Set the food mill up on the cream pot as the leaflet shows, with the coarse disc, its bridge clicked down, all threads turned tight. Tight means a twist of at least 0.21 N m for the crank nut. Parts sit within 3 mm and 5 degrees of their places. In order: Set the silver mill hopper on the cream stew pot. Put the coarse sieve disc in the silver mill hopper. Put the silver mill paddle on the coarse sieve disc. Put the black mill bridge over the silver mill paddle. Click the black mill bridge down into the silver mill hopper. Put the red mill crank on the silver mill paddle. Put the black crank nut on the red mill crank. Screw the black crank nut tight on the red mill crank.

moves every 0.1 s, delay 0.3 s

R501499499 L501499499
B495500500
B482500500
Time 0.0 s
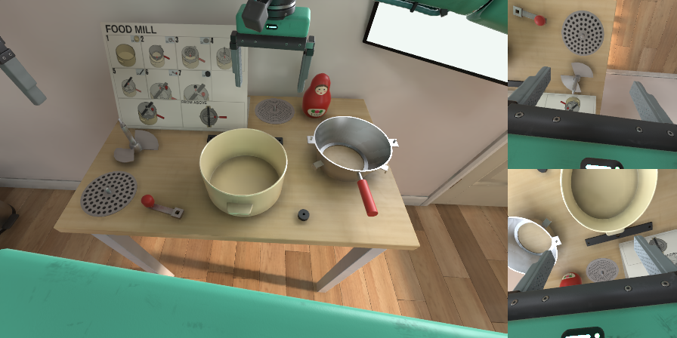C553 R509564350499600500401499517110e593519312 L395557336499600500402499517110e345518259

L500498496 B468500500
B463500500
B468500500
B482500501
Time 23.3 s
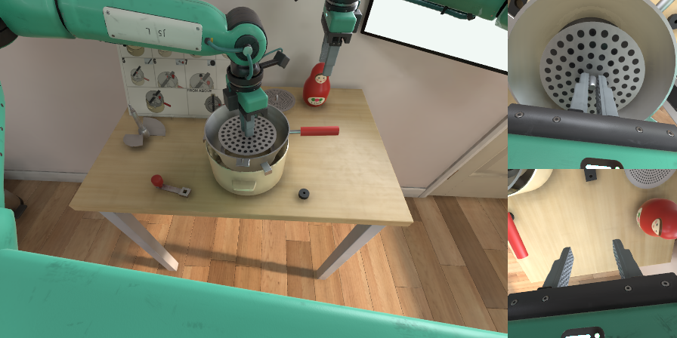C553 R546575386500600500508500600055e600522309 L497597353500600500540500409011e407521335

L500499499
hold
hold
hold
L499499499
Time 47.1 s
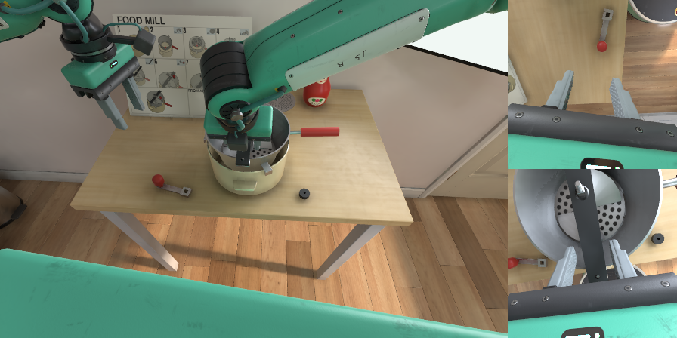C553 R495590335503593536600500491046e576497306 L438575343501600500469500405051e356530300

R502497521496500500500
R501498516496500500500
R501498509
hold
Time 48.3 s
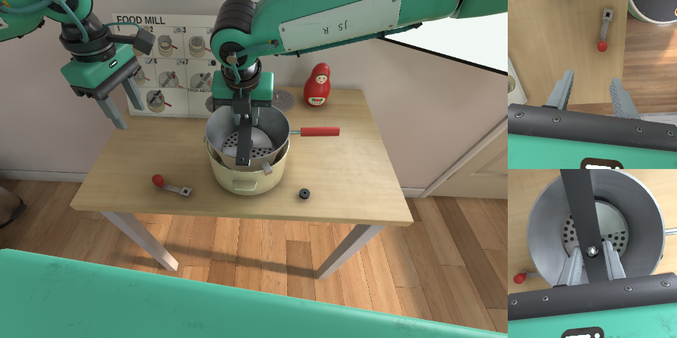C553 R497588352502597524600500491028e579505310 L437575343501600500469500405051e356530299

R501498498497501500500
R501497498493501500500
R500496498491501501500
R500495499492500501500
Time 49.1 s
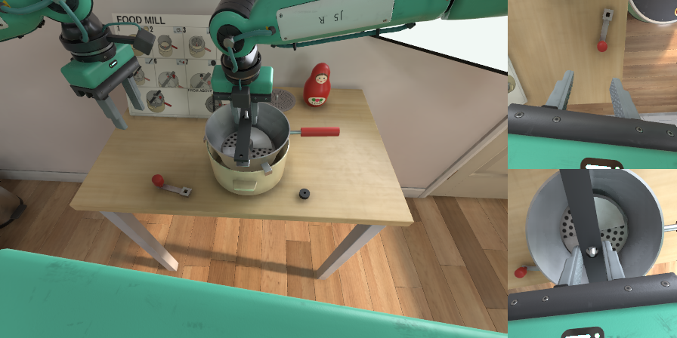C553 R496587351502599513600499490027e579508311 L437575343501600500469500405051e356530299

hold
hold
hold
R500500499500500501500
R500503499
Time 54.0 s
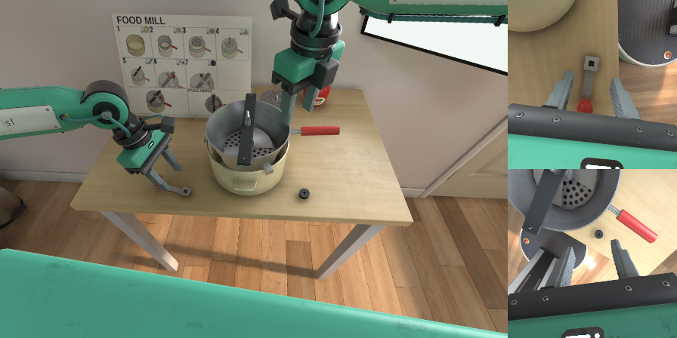C553 R524573336498600503574500567050e608510300 L450615332529595491469500405051e352546297

R527515484499483498500
R518510489499490499500
R508504494499495499500
R503500498
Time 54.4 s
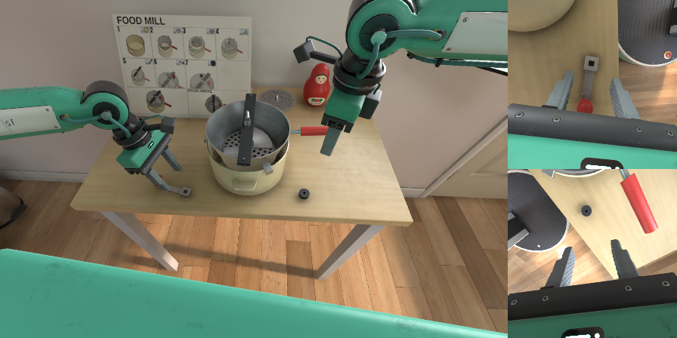C553 R540582326499600501544500590050e624518292 L449615332529595491469500405051e352546297

hold
hold
L504509499
L508519498
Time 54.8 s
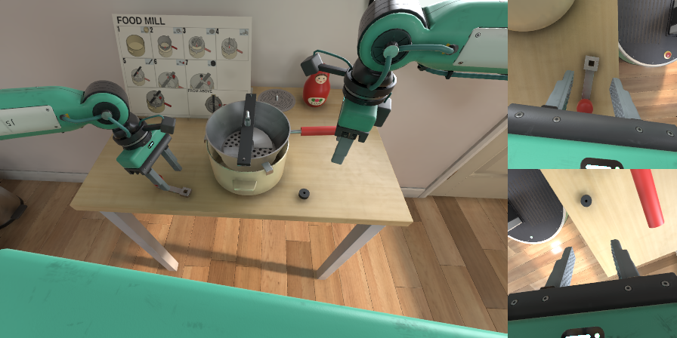C553 R543584324500600500538500593050e628521290 L450615332529595491469500405051e352546297

L510526498
L510526498
L508522497e507502512
L505514497e505501508
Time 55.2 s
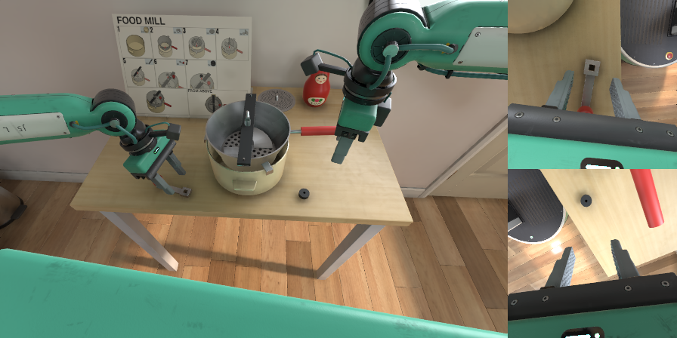C553 R543584324500600500538500593050e628520290 L451621332529595490469500405051e353547299

L503506498
hold
hold
L501499499500500500460
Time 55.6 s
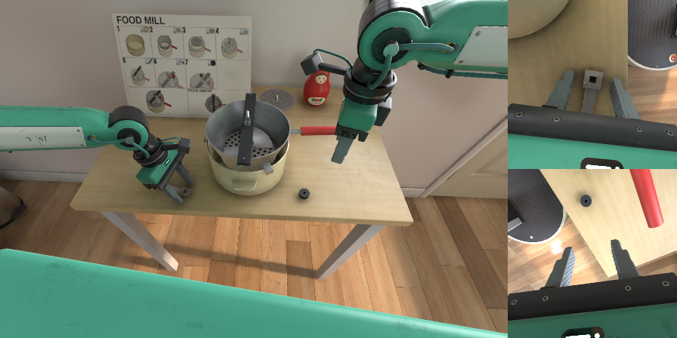C553 R543583324500600500538500593050e628520290 L454629331529595490469500405051e356548303

L500499499500500500460
L500499499500500500464
hold
hold
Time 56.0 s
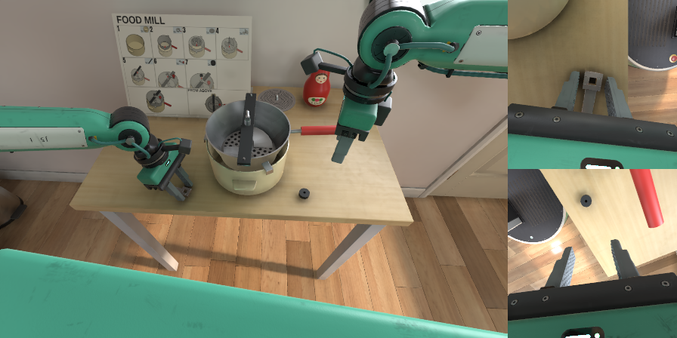C553 R543583324500600500538500593050e628520290 L454629331529595491469500405025e356549304

hold
L501489499
L501478500
L503464501500498500500
L505453502500497500500
L508448503500496500500e501482500
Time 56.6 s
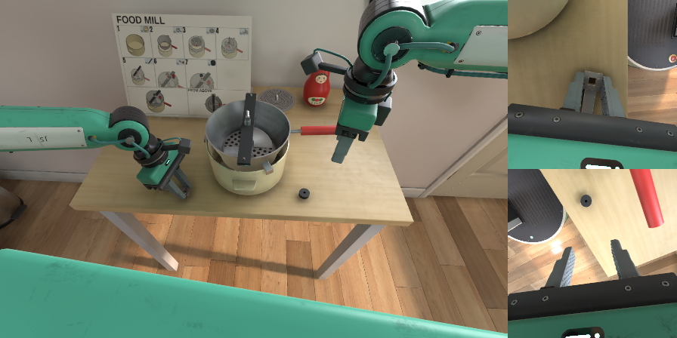C553 R543583324500600500538500593050e628520290 L454628331529595490469500405024e356548303

L511449505500495500500e507480506
L517450508500495500500e511479512
L521452510499495500500e516477517
L526455513500495501500e522477523
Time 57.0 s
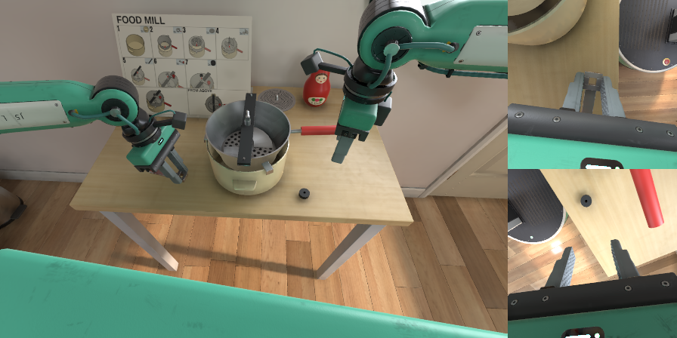C553 R543583324500600500538500593050e628520290 L456610332530595492473500404024e355543302

L531459515500495501500e526477526
L536465518500495500500e530478528
L539470521500495499500e536478529
L541475521500495500500
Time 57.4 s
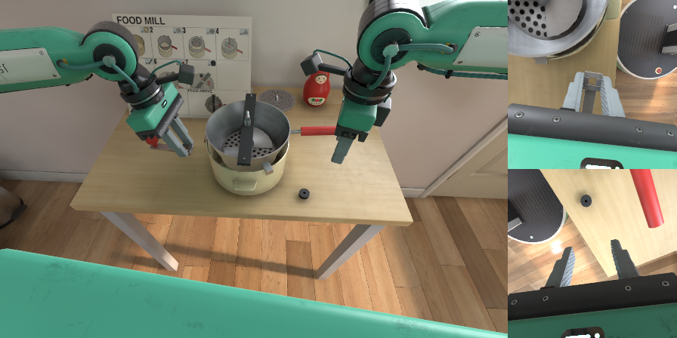C553 R543584324500600500538500593050e628520290 L465590337530595494480500402024e361534308

L542478521501495500500
L540484520501496500500
L536491518501496499500
L524501512
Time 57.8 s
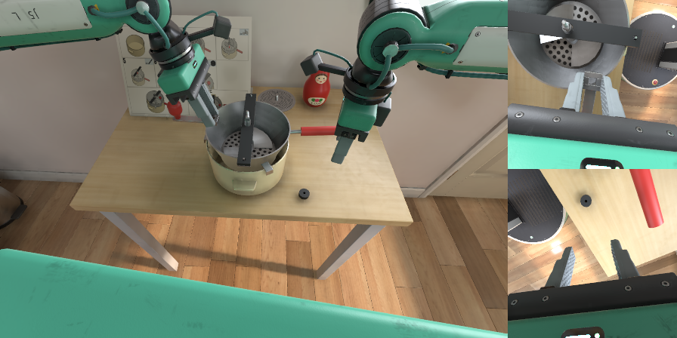C553 R543584324500600500538500593050e628520290 L481577345530595495488499401024e376524319

L512506506
L504506502
hold
hold
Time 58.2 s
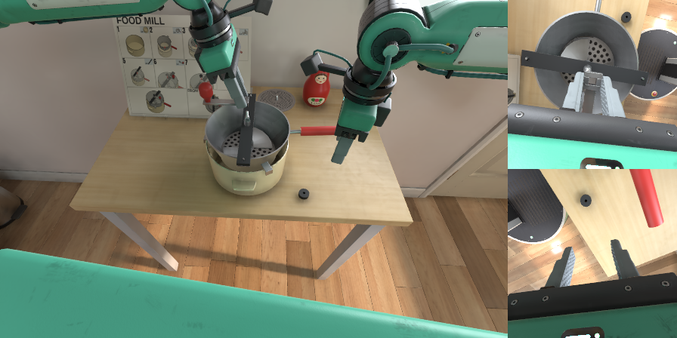C553 R543584324500600500538500593050e628520290 L495573353531595498493500400024e389521327

hold
hold
hold
L499499499
hold
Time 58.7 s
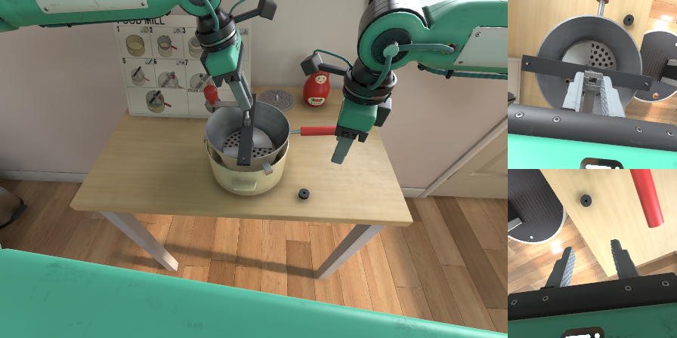C553 R543584324500600500538500593050e628520290 L497575353531595498493500400024e390521328

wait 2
L499506500500499501500
L498513501e501503502
L499517500500499500500e501505502
L500516499e502506503
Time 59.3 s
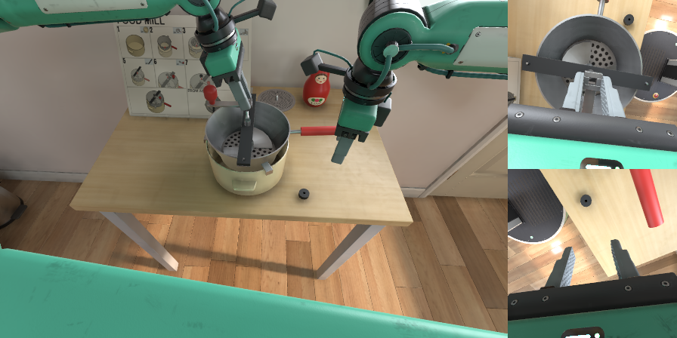C553 R543584324500600500538500593050e628520290 L496575354531595498493500400024e390522328

L500513499
L500509499
L499507499
R500500499 L499510499
